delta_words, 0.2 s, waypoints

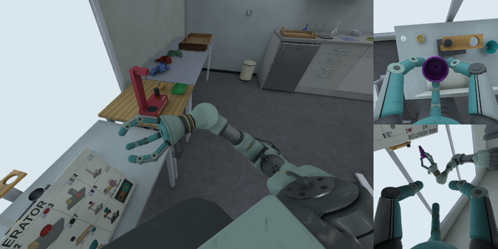R -146 298 232, -87 0 -49, 30 -79 -53, 60, tips 0 -38 146, 33 19 146, -33 19 147. L -590 365 65, -35 93 11, -17 -18 97, 47, tips 0 31 146, 28 -16 146, -27 -16 146. Base. Head -29 44. Camera 688, 0 69 72, 100 0 0

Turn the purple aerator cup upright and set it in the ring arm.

R right 1 close 1t500500500i500500500m500500500 L right 1 tipaway 0 close 14t500485495i483514493m518511492 B500500455 E501500
